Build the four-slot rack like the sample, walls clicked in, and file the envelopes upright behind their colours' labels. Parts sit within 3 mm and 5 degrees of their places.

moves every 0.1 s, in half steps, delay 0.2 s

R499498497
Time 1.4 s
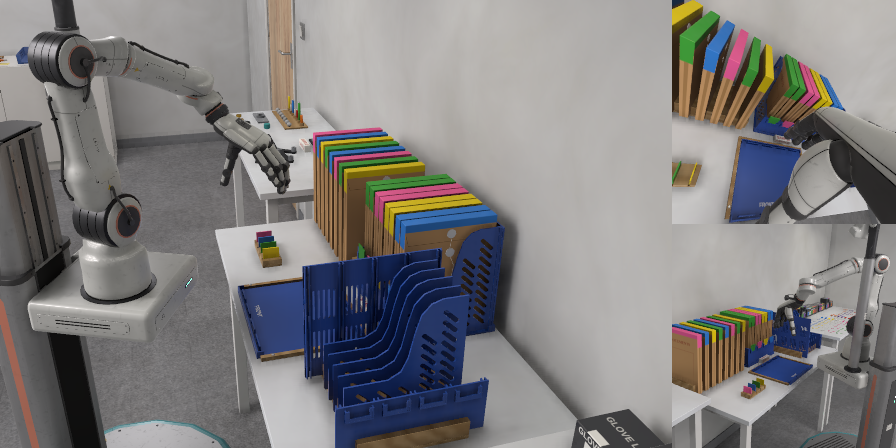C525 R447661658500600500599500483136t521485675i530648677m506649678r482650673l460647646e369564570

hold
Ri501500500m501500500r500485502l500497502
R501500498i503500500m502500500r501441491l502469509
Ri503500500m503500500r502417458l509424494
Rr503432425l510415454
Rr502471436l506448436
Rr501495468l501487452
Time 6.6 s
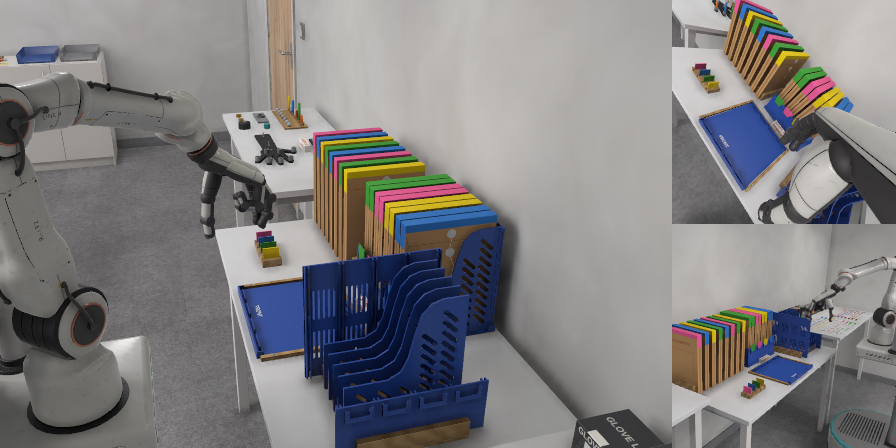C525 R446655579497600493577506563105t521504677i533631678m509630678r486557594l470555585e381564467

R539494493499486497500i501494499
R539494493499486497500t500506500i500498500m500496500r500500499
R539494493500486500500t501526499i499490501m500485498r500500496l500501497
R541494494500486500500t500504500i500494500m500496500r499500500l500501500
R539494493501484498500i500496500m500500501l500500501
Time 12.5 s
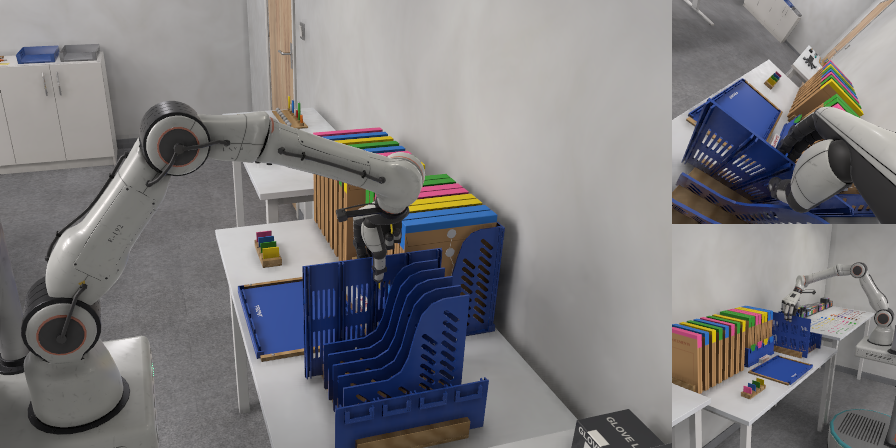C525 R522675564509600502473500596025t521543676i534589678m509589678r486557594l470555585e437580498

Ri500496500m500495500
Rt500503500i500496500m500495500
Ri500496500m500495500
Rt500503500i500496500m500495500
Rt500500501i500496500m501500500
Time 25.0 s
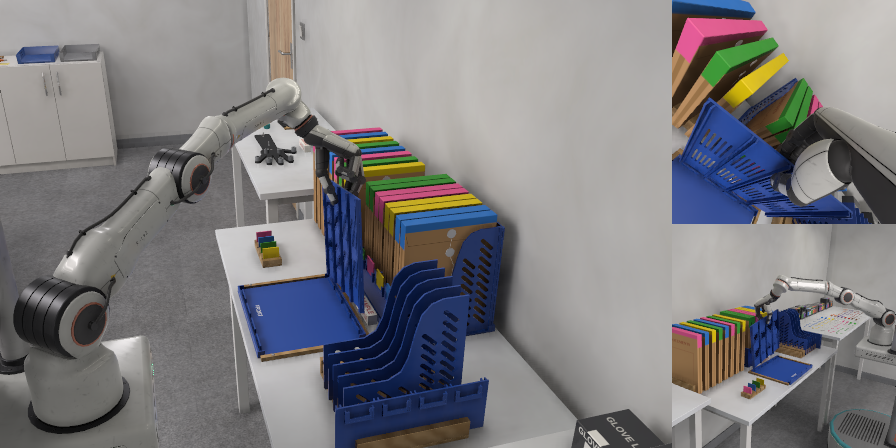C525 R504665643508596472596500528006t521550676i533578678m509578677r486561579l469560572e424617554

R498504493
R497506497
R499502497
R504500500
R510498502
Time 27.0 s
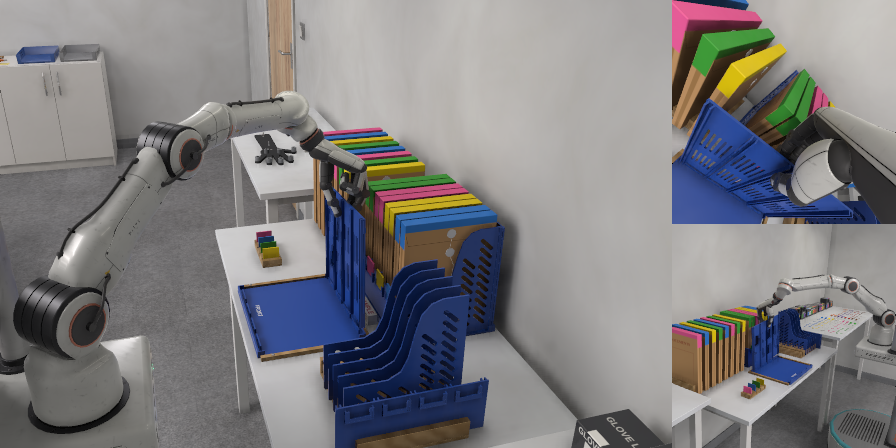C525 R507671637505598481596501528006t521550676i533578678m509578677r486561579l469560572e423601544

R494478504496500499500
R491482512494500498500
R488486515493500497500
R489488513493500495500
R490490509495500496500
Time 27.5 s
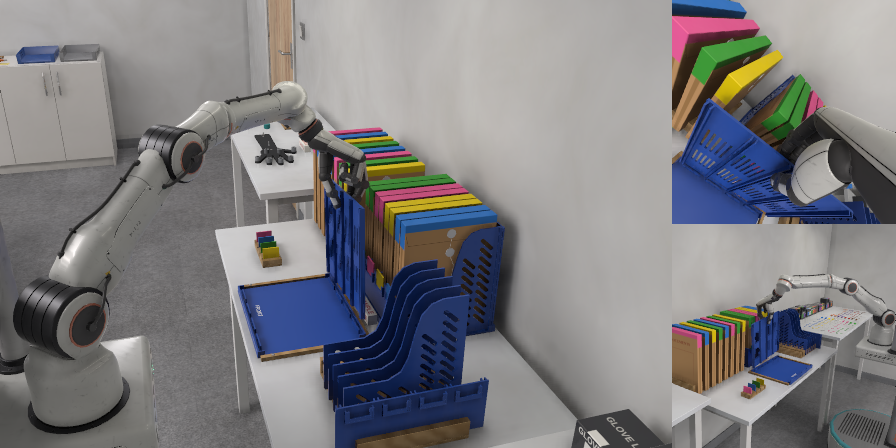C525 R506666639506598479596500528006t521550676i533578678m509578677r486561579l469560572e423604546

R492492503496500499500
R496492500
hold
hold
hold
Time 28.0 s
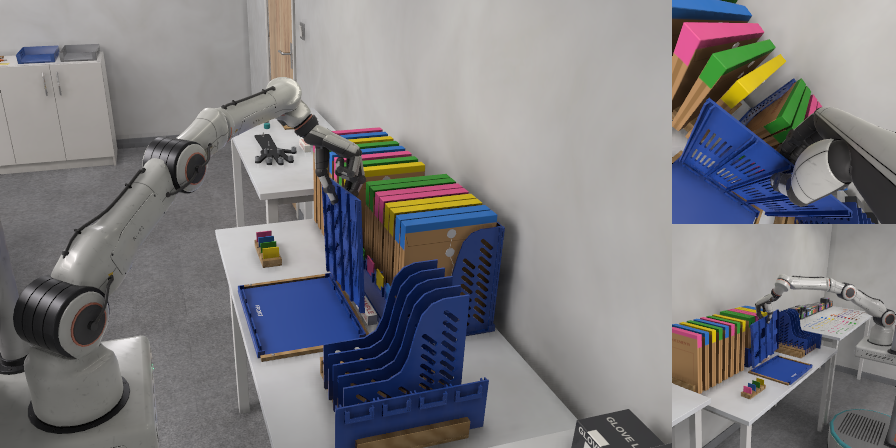C525 R504664642508596475596499528006t521550676i533578678m509578677r486561579l469560572e423610551

R500502496498500499500
R502506494496500499500
R501510496
R499508497
R499504497
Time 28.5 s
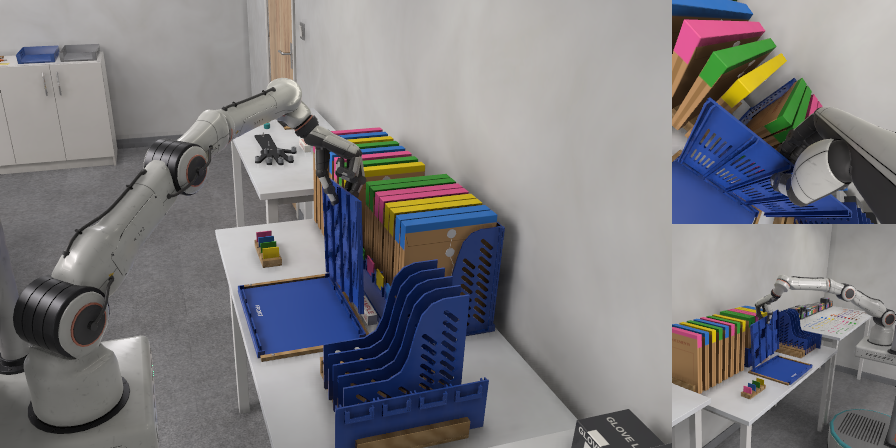C525 R505665642508596474596499528006t521550676i533578678m509578677r486561579l469560572e423612551

R500502496
R505500498
R508496501
R509496505
R509500505
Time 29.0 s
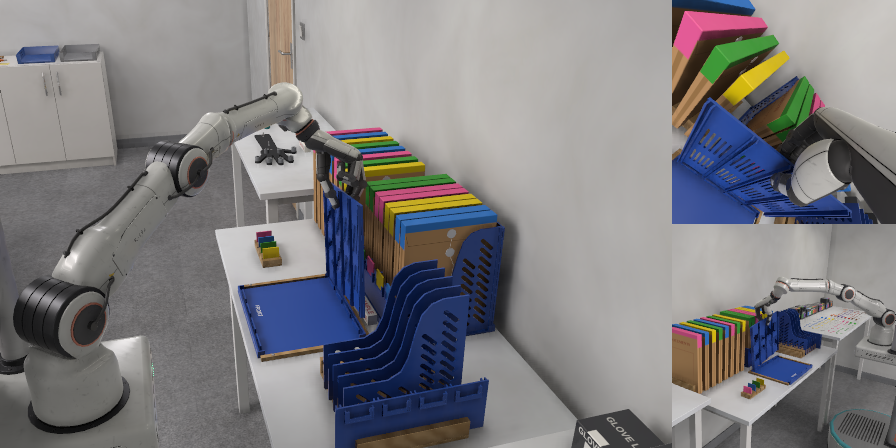C525 R506667642508596473596499528006t521550676i533578678m509578677r486561579l469560572e424613552

R506504496504500500500
R501508479508500501500
R498508465512500502500
R499512463514500503500
R498506476510500502500
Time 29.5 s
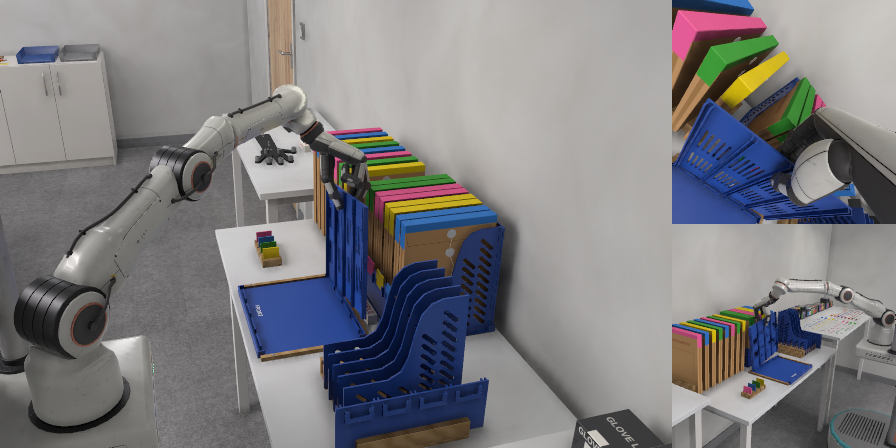C525 R508669642508597476596499528006t521550676i533578678m509578677r486561579l469560572e424612551

hold
R497496497
hold
hold
R499486497
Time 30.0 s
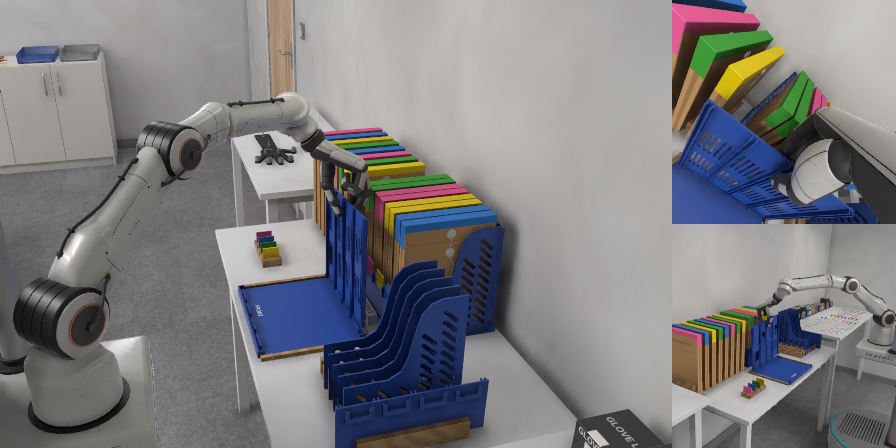C525 R507672638506598482596499528006t521550676i533578678m509578677r486561579l469560572e423601544

R499476497
R496472499
R494474500498502499500
R492480505495502496500
R488486510493500495500
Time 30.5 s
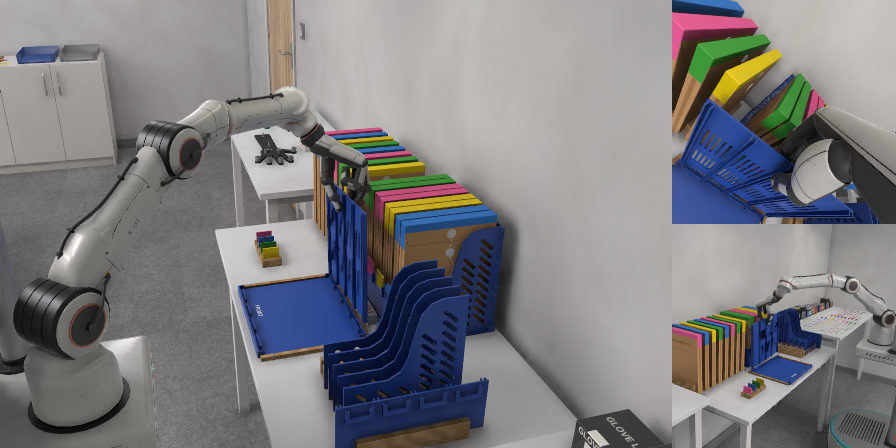C525 R507668638506598482596499528006t521550676i533578678m509578677r486561579l469560572e423600544

R485488511493500495500
R487486512493500495500
R488488508495500496500
R490492503496500499500
hold
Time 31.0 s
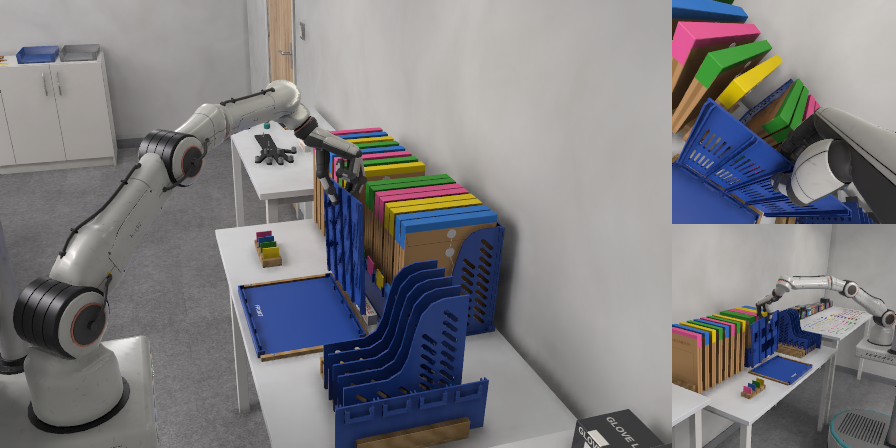C525 R505664641510597477596497528006t521550676i533578678m509578677r486561579l469560572e422606548

hold
R499494497
hold
hold
R499502497496500499500
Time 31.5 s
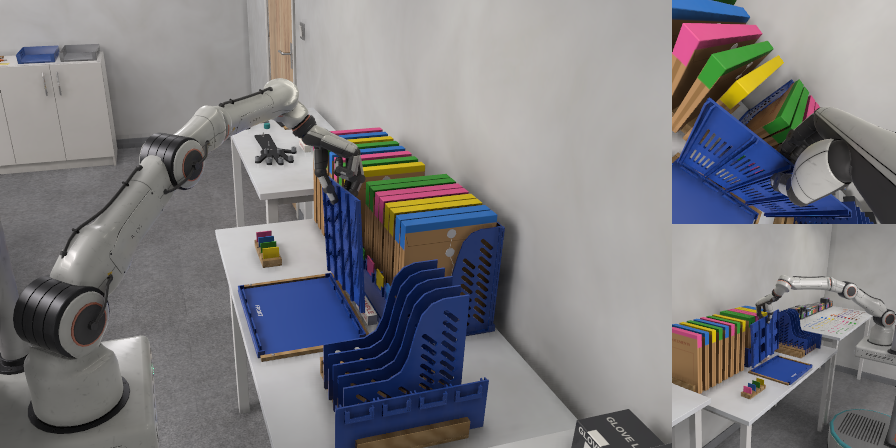C525 R504664642510596476596497528006t521550676i533578678m509578677r486561579l469560572e422608550

R499506497494500500500
R499510497
R500508496
R500504496
R499502497
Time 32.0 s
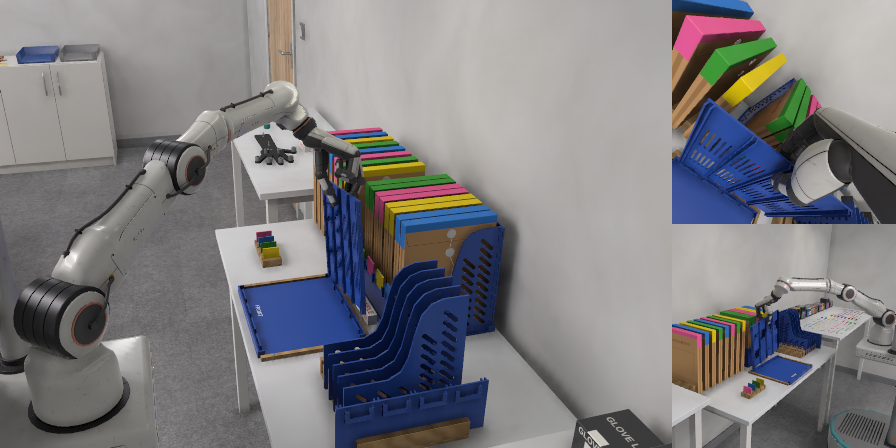C525 R504666642510596473596498528006t521550676i533578678m509578677r486561579l469560572e422612552

R503500499
R508498501
R511496504
R509498505t502519494
R506504496504500501500
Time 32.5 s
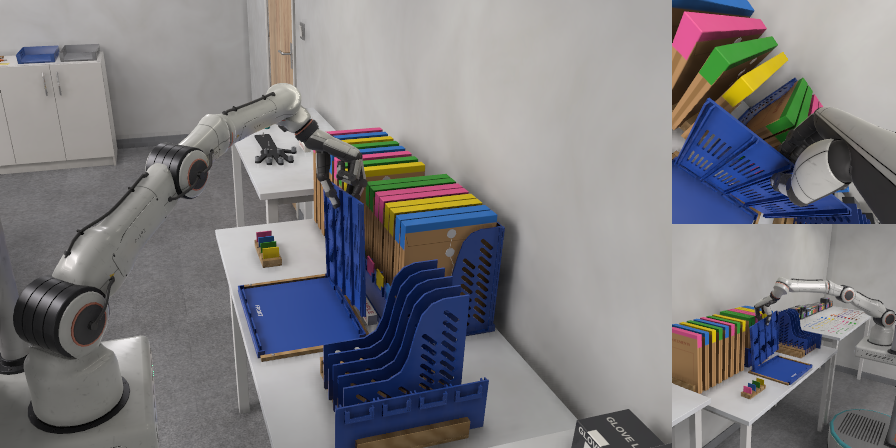C525 R506667643510596473596498528006t521550676i533578678m509578677r486561579l469560572e423614552

R501508481508500501500
R498510467512502502500
R497510463514502503500
R499506474510500502500
R498498489
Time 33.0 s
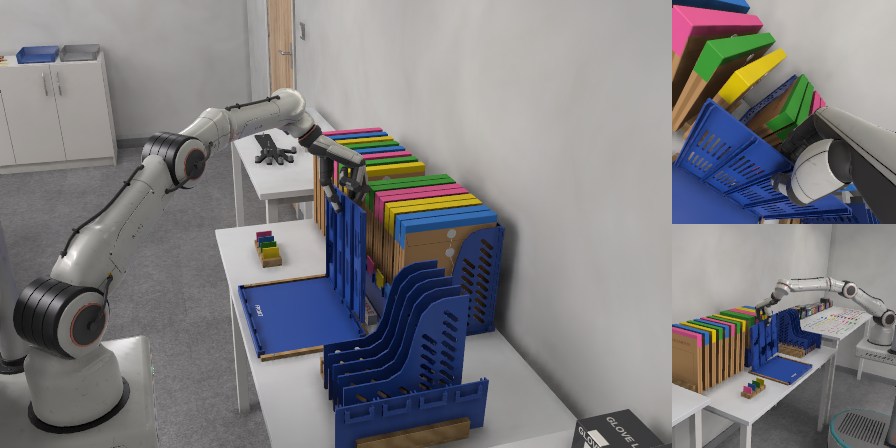C525 R507671640508597478596498527006t521550676i533578678m509578677r486561579l469560572e423607548

hold
hold
R499498491505500498500
R499500485510500497500
R501502481511500500500
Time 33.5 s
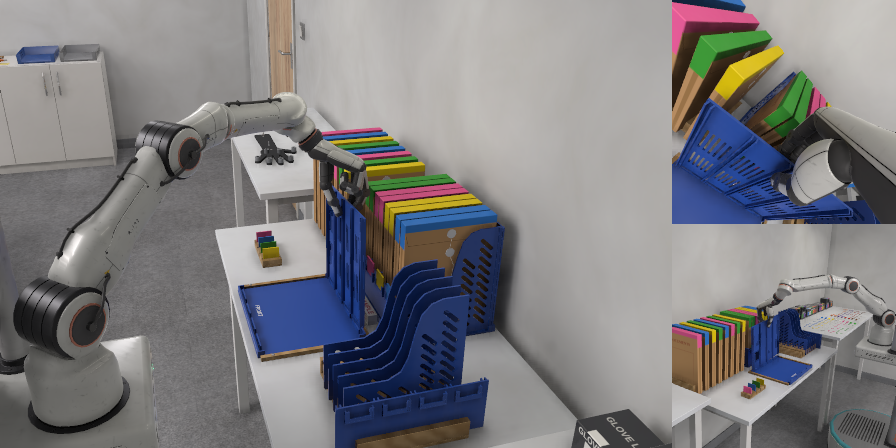C525 R507672638508598482596497527006t521550676i533578678m509578677r486561579l469560572e422600544

R503504482508500501500
R502504484506500502500
R501504485506500502500
R500502489
R498502493
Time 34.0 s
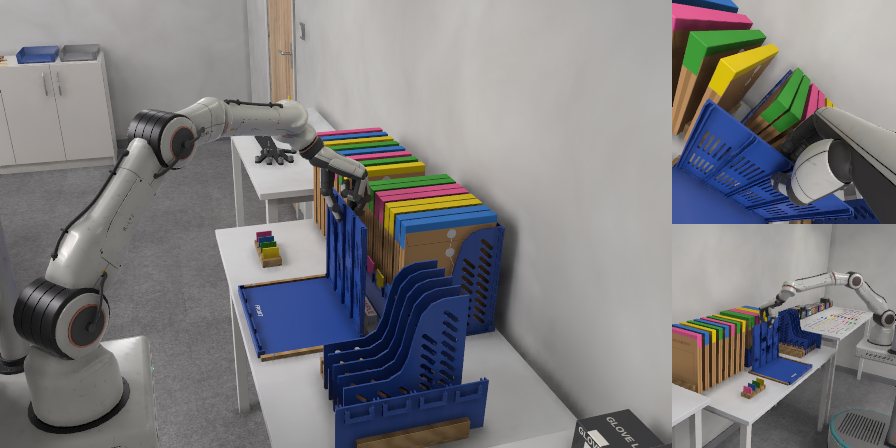C525 R508674634507599490596496528006t521550676i533578678m509578677r486561579l469560572e421593538

R500498496
hold
hold
hold
R494496493503500499500t504532487i497485494m498481490r499500501l501499501
R491500490503500497500t507549475i495476489m498473484
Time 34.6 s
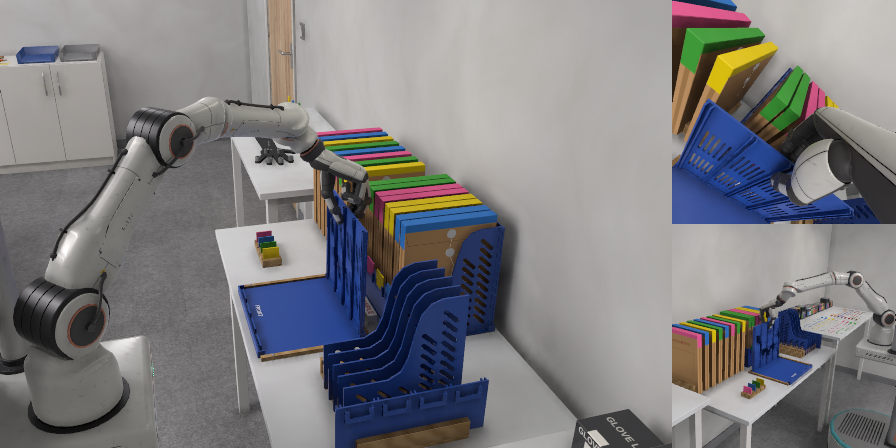C525 R508675633507599491596496527006t521550676i533578678m509578677r486561579l469560572e421592537

R495502492t507552473i495475488m499472483l500500501
R498506495i495474488m500472483
R499506497t507552473i492476489r500501499l500500499
R499512497i493475488
R499516497i501472487
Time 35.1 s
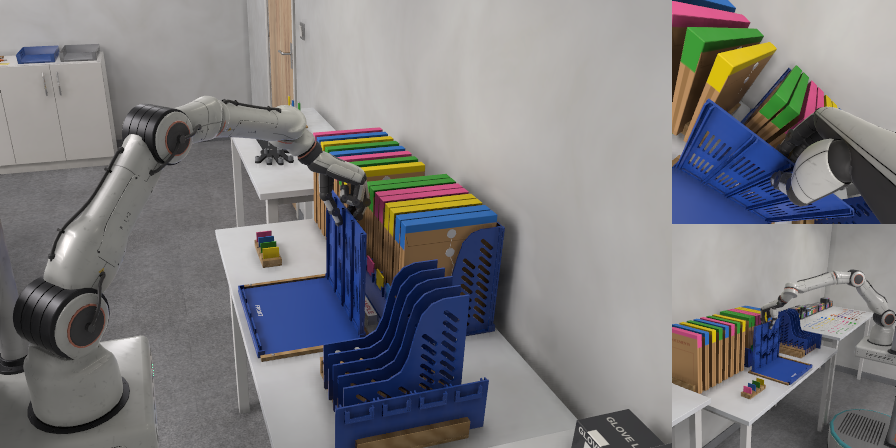C525 R507675633508599492596494527004t521551676i529577677m508577677r485561580l468559573e420590536

R497520497
R497524497
R497526497t507554470i495474487m498475485
R497530497
R497534497
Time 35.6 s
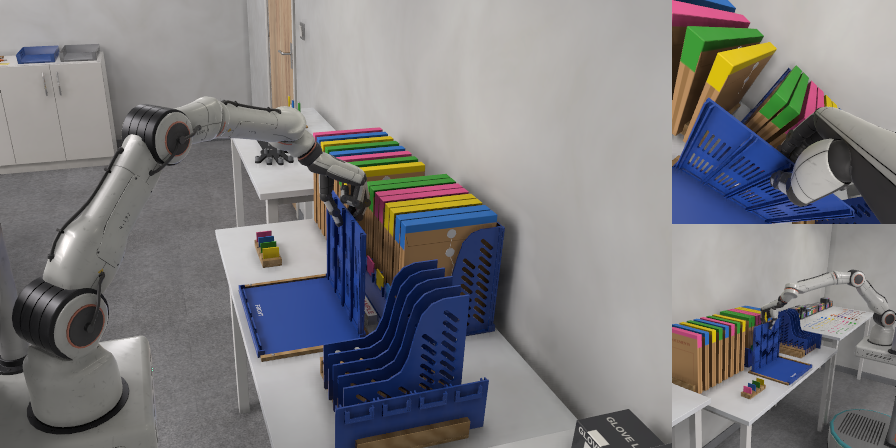C525 R507676632509599493596494527004t522551676i534576677m509577677r486561580l468559572e420590536

hold
R498534495
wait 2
R500524496
R498512495
R498502495
R500496496t506541482i501477490m498480490
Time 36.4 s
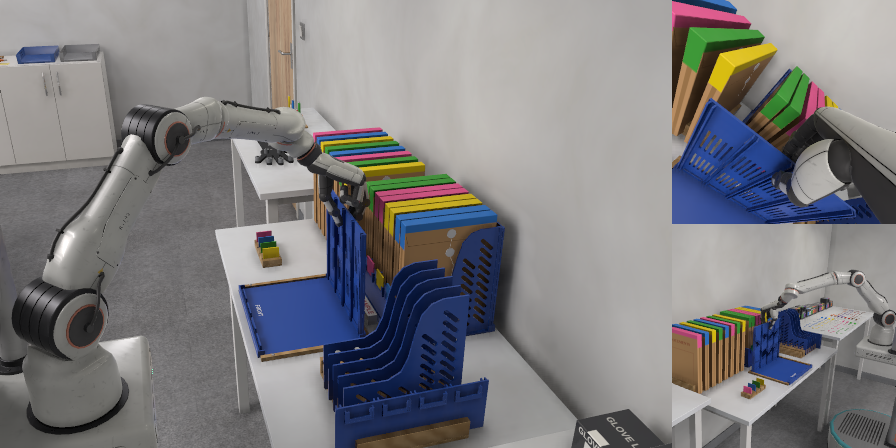C525 R507676633509599493596494528004t520552675i528577677m509577677r486561580l468559572e420591536

R500494496t502515496i501493498m499493497
Rt499500500i499500500m500500499
R497496497t498499499i497501499m500501499
Rt499499499i499501499m500501499
Rt500499499i498502499m500501499
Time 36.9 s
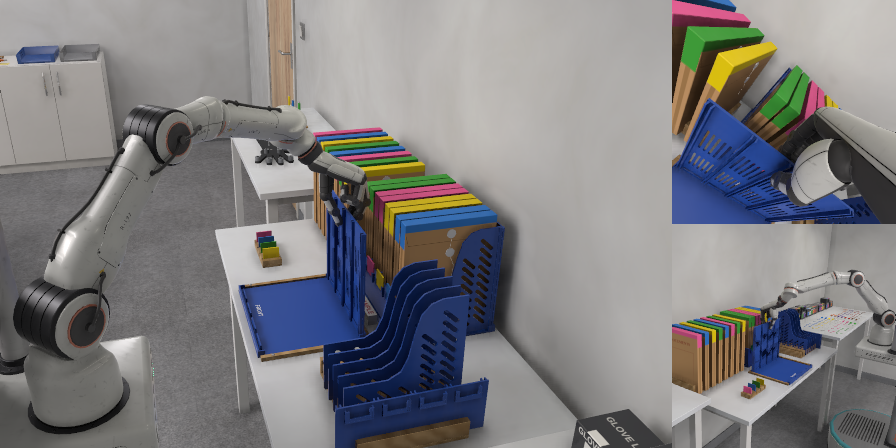C525 R507676633508599492596495527007t521550676i530579678m509579678r486561580l468559572e420591536

Rt500496500i499505500m500506500r500499502l500499502
Rt500493501i501510501m499510501r500500505
Rt500495501i502507501m499507501r500499506l501498507
Rt501498501i503503501r500499504l501499505
Rt501501500i504500500r500496506l502497505
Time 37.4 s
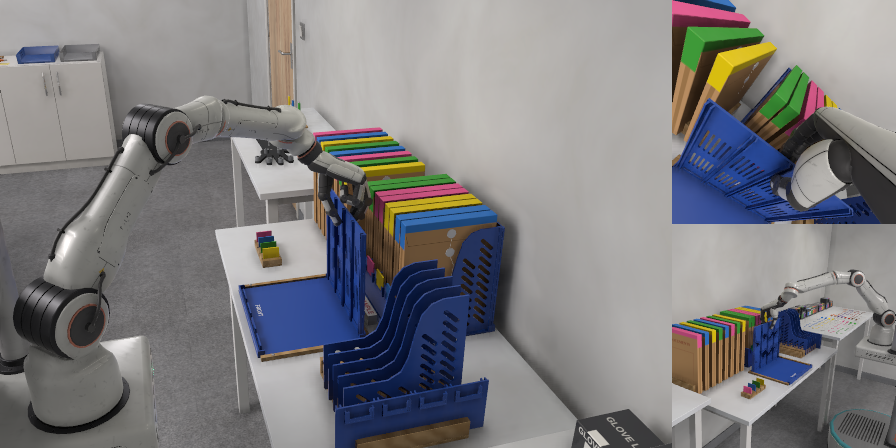C525 R507675632508599492596495527019t521545676i529585678m509586677r486561582l468558574e420590536

Rr500497505l502498504
Rr500498505l501499504
Rr500500503
Rr500500503l500500502
R499496497l500501502
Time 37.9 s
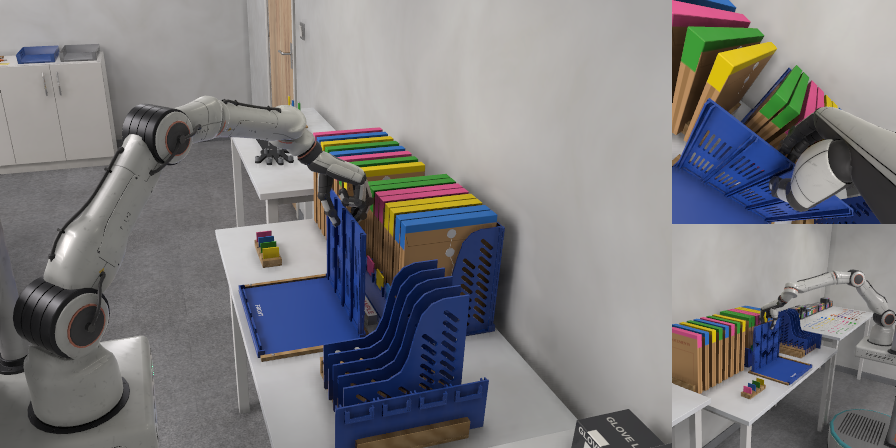C525 R507675632508599492596495527024t521544676i533589678m509589678r486557591l470555582e420590536

R498484499
R496468500
R493448502l501500500
R493438502
R498444495500496500500
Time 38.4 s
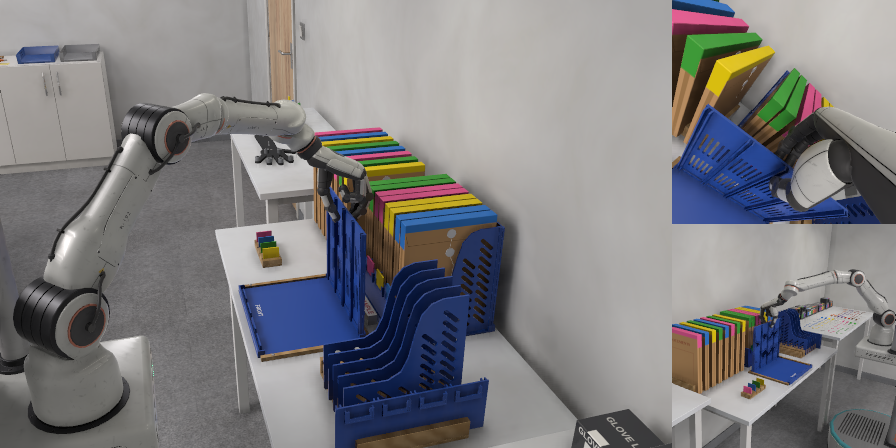C525 R507671633508599492596495527024t521544676i533589678m509589678r486557594l469556585e420590535

R502460484499490502500t500499500
R507470464499480504500t500501500
R512472445498474506500m500499500
R518478425498470506500t500504499i500497499m500498499r500500499
R522484414498466506500t500501500i500499500m500499500r500500501
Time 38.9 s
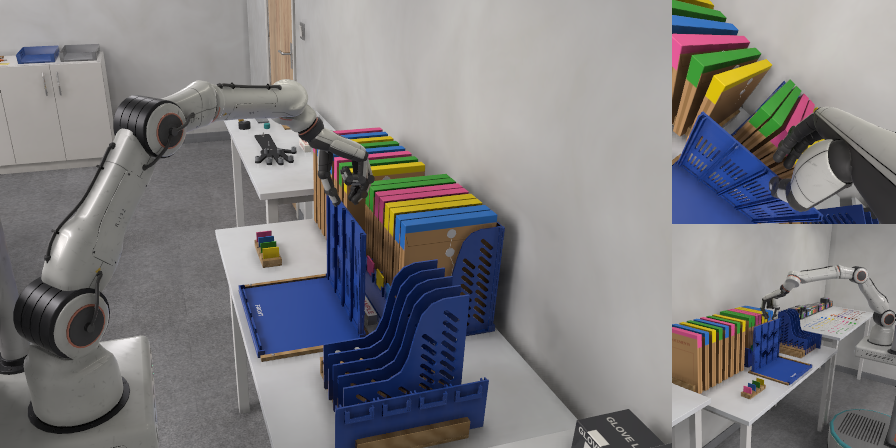C525 R507659628507599491592496538023t521544676i533589678m509589678r486557594l470556584e419585530

R522490403498464506500t500503500i500498500m500499500r500500499
R522494397499464504500t501508498i499496499m500496499r500501496l500501497
R519498394497466501500t500500501i500499500m500499500r500501500l501500500
R516504395497468501500t499496501i500501500m500501500r500500502l500500501
R516510397497470501500t499496502i501502501m500502501
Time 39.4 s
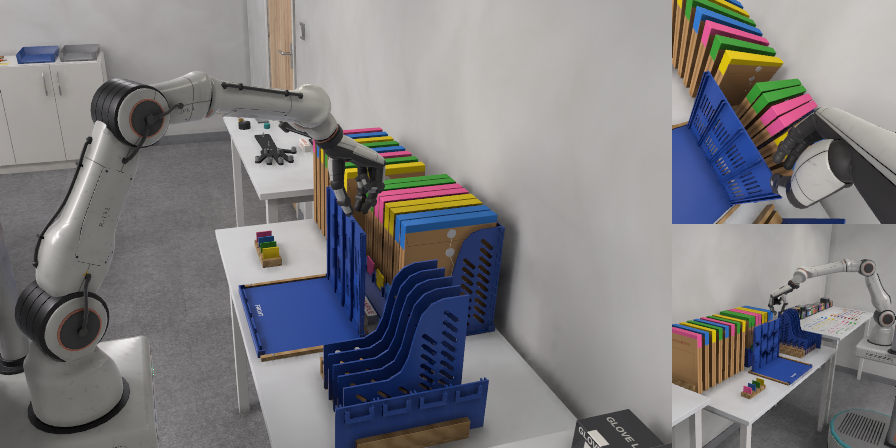C525 R513656604507599491575501566013t522551675i533585677m509586677r486558591l470556583e417574512

R515516394497470501500t500499500
R512522395497470501500m500499500
R509528397497470501500t500501500i500499500
R509532398497470501500
R508534400496470499500m501500500
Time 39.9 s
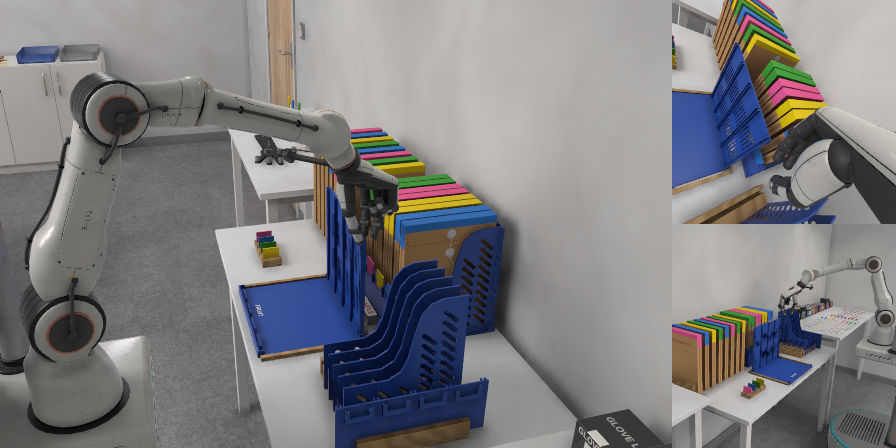C525 R517661576510599491553502585019t521546676i534587678m509587678r486557594l470556585e414568498

R508536400496470499500m500499500
R505536401498472499500t500501500i500499500m500501500
R507540402499472497500m500499500
R507544402499472497500m500501500
R507546404499474497500m500498500
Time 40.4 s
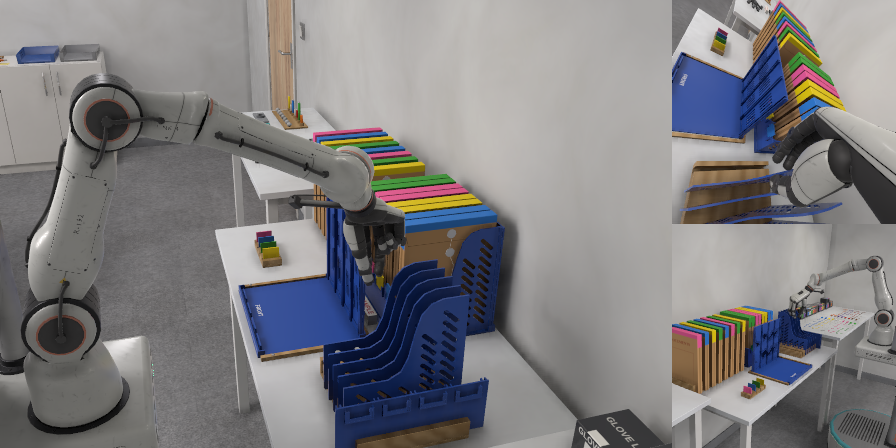C525 R520671548514599493527503596017t521547677i534585678m509586678r486557594l470556585e415568490

R507548404501474498500t500501500i500499500
R508548407501472498500
R510550407499472497500
R512554406500472496500
R514556411502472494500
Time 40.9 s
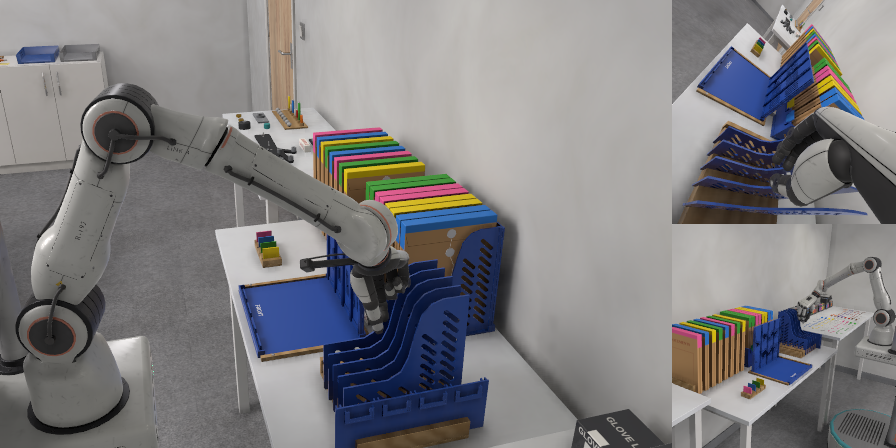C525 R522684523519598499501500600014t522549677i534584678m509585678r486557594l470556585e422570484

R515560420501474496500
R516558431500476496500
R512544451500480496500
R507528471499486497500
R503514486
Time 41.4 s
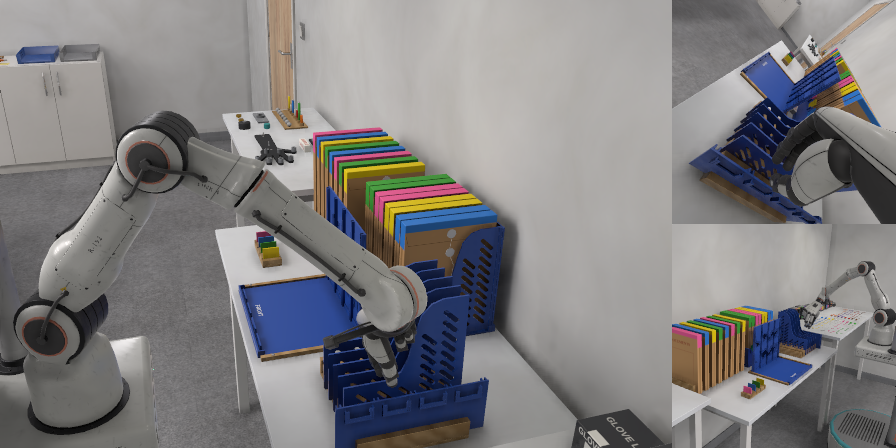C525 R527699502523597507477498597014t522549677i534584678m509585678r486557594l470556585e437578475

hold
hold
hold
hold
hold
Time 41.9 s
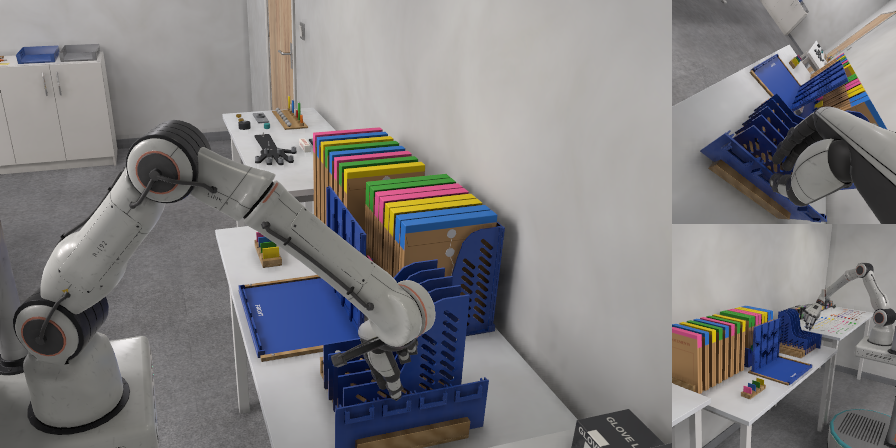C525 R528702499524597508473499596014t522549677i534584678m509585678r486557594l470556585e441581474

R499498504
hold
hold
hold
R500508500
R504518500
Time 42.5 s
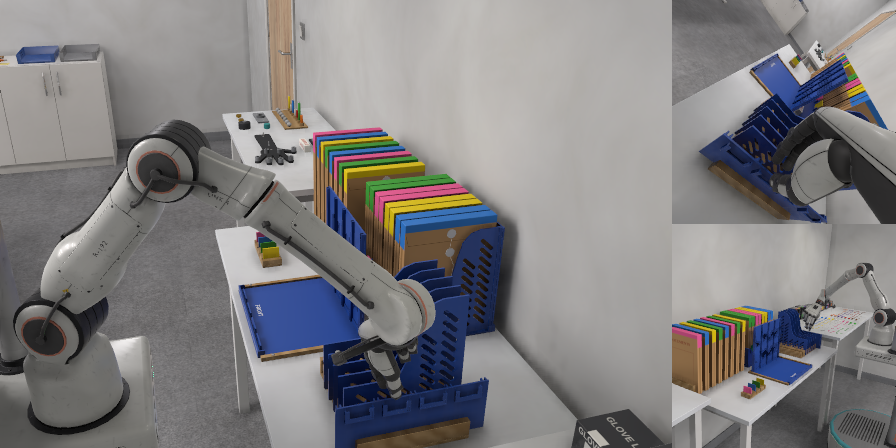C525 R528702500524597508473499596014t522549677i534584678m509585678r486557594l470556585e441581474

R508528501
R508534501
R506532502
R506526502
R502514501
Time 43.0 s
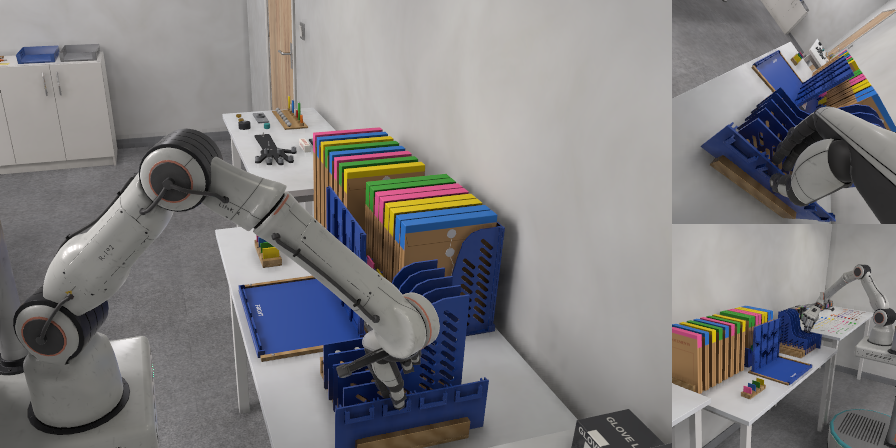C525 R530709500523597508473499596014t522549677i534584678m509585678r486557594l470556585e445584474

hold
hold
R498498499t500503500i500497500m500498500
Rt500505500i500495500m500496500
Rt500505500i500494500m500496500
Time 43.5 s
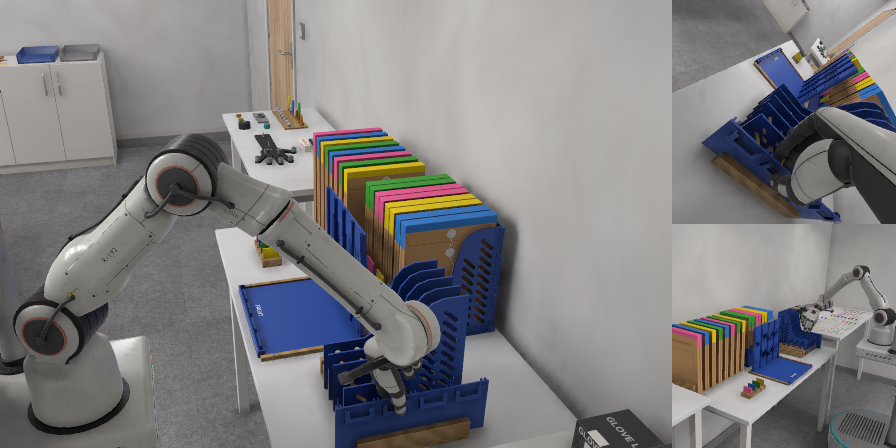C525 R530712500524597508473499596014t522549677i534584678m509584678r486557594l470556585e447586474

Rt500505500i500494500m500495500
Rt500505500i500494500m500495500
Rt499503499i500499499m500495500
Rt500500499m500495500
R498500499498500499500t500509497i498494498m500498498r500500498l501500499
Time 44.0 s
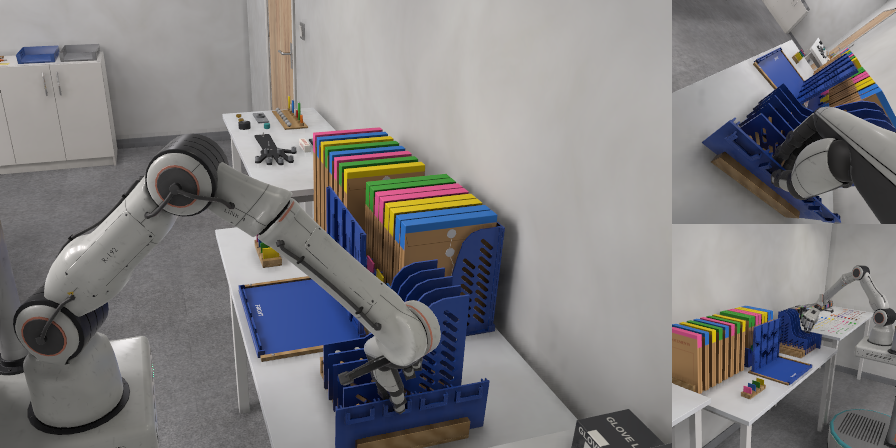C525 R530712500524597508473499596001t522555677i534577679m509578678r486557594l470556585e447586473

R498498499t501518494i498490497m499495496r500500496l501500496
Rt502524492i497487496m499492495r500500496
Rr500500496l501501496
Rr500500496l501501496
Rt502521492r500500496
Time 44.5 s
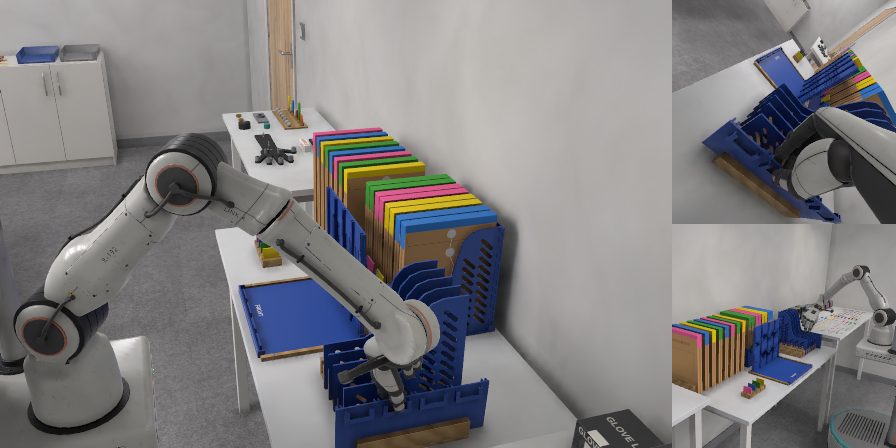C525 R530712500524597507473500596000t521557676i534576678m509577677r486557590l470556581e447586474

Rr500501496l500501497
Rr500501496l500501497
hold
R500488500r499501496l500501497
R500476500
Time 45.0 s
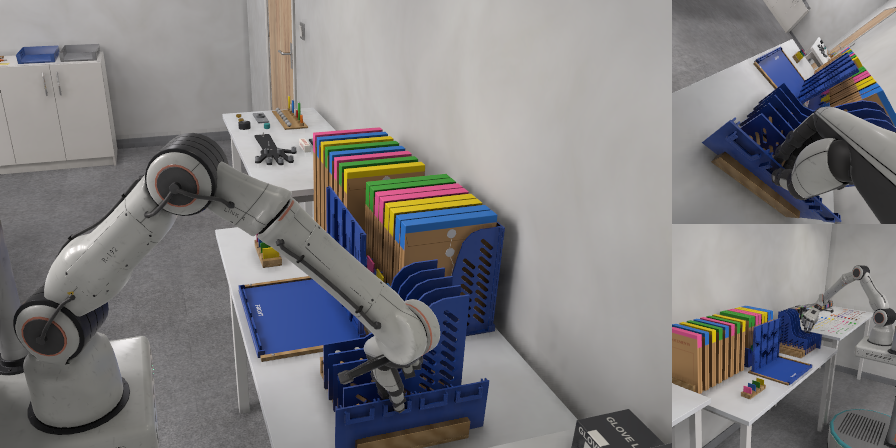C525 R530712500524597507473500596000t522557676i534576679m509577677r486558584l470558575e447586474

R496458500500502500500
R489442500500504500500r500502499l500501499
R481428499500510500500
R473418498500516500500
R459416501500524500500m499490495r499502499
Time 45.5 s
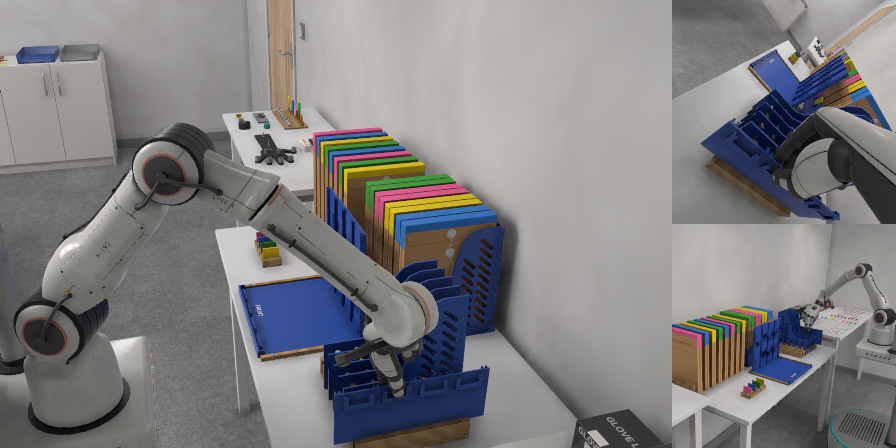C525 R529702500524597506475500597000t521557676i534576678m509577678r486559580l469559573e443582474

R448418506500530500500
R443426515503534499500
R443436525503536499500
R444444541502536501500
R445444554502536501500
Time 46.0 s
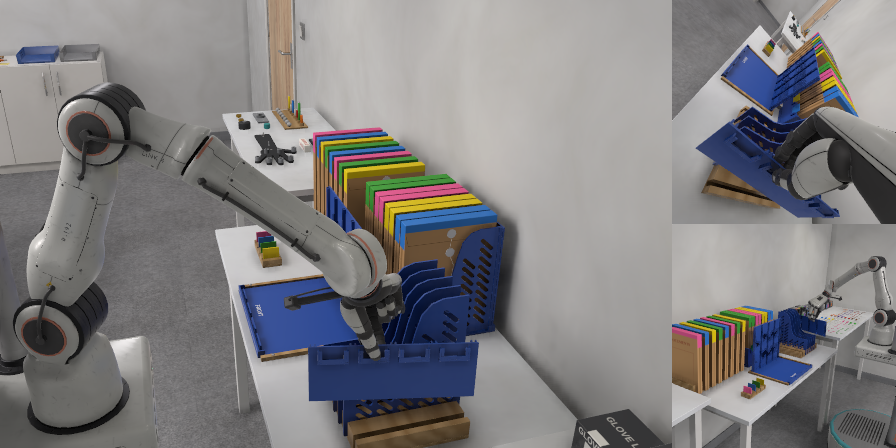C525 R517681502526597500503499600000t521557676i534575678m508577678r485561579l469560572e418568477

R447448566502532501500
R449452577502532501500
R452460580502530501500
R455466579503528499500
R456474575504526500500
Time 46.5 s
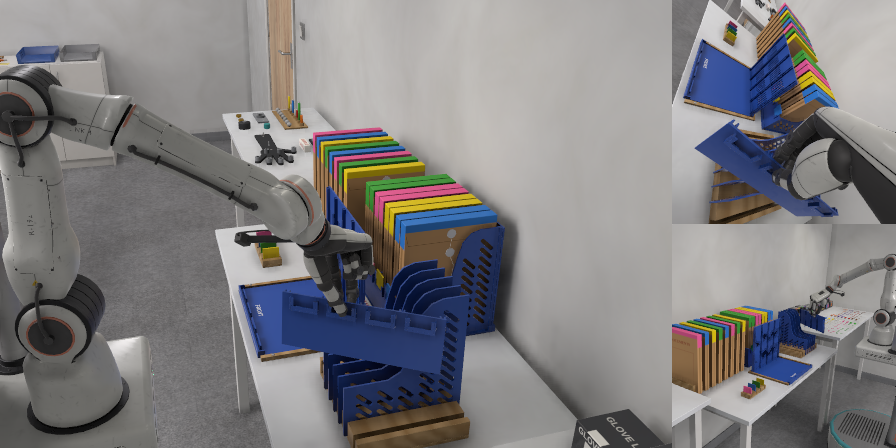C525 R503667519524597493535498594000t521557676i534575678m508577678r485561579l469560572e389563480

R459482568504522500500
R463490563504520500500
R464492566506518502500
R467496564506514502500
R468498567504512500500
